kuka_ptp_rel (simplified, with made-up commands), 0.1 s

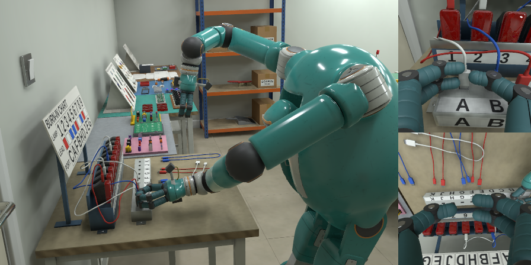R joints 102 79 -80 122 96 -80 -25, 422 -225 239, 19 1 -98, 0 100 1, 19, tips 0 -18 130, 12 17 131, -12 18 131. L joints 73 21 -98 85 -19 -85 -154, 590 12 61, 99 1 -13, 1 -100 -2, 7, tips 0 14 129, 12 -8 131, -12 -13 131. Torso joints 481. Base. Camera 521 1140 587, -11 -95 -29, -99 12 -4

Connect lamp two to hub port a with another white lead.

R: GRIP(18.7)
L: PTP_REL {A1 -0.35, A2 -0.95, A3 0.08, A4 -1.03, A5 -0.13, A6 -1.26, A7 -0.06}
L: GRIP(0.0)
